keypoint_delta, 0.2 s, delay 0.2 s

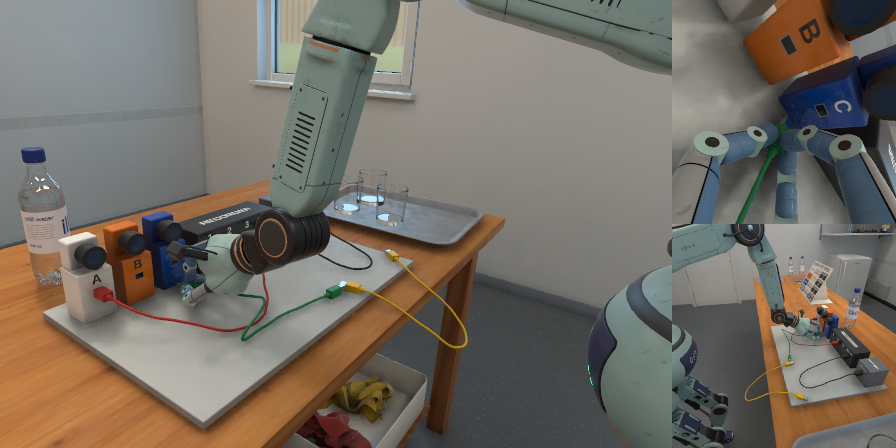R -218 351 652, -69 55 47, 25 -42 87, 7, tips 0 -15 146, 5 2 141, -11 9 146. Base. Camera 389, 2 34 94, 100 -5 0

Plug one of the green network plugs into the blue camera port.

R504478497501498506497503494t500515492i491495494m517483486
